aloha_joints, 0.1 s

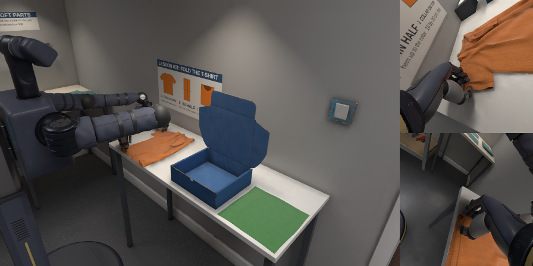R joints 92 16 -114 102 78 -29 14, 439 91 836, 0 3 -100, 20 98 3, 32, tips 15 24 124, 21 70 125, 4 72 125, -13 69 121, -28 70 109. L joints 71 21 -68 43 94 -58 -47, 712 138 834, 1 -2 -100, -53 85 -2, 18, tips 16 -35 121, 21 -66 124, 4 -69 124, -12 -68 122, -28 -70 109. Torso joints 646. Base. Camera -173 -1077 1549, 64 63 -44, 71 -71 1
[1.239, 0.363, -1.192, 0.753, 1.646, -1.013, -0.820, 0.19, 0.016, -0.035, 0.121, 0.021, -0.066, 0.124, 0.004, -0.069, 0.124, -0.012, -0.068, 0.122, -0.028, -0.070, 0.109, 1.611, 0.287, -1.992, 1.781, 1.362, -0.500, 0.244, 0.33, 0.015, 0.024, 0.124, 0.021, 0.070, 0.125, 0.004, 0.072, 0.125, -0.013, 0.069, 0.121, -0.028, 0.070, 0.109, 0.646, 0.000, 0.000, 0.000]

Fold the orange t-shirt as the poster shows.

[1.236, 0.359, -1.193, 0.740, 1.645, -1.014, -0.826, 0.00, 0.018, -0.050, 0.116, 0.021, -0.056, 0.121, 0.004, -0.063, 0.123, -0.012, -0.064, 0.122, -0.028, -0.066, 0.109, 1.603, 0.287, -1.994, 1.775, 1.359, -0.493, 0.241, 0.30, 0.015, 0.030, 0.123, 0.021, 0.068, 0.125, 0.004, 0.071, 0.125, -0.013, 0.067, 0.121, -0.027, 0.070, 0.109, 0.646, 0.000, 0.000, 0.001]
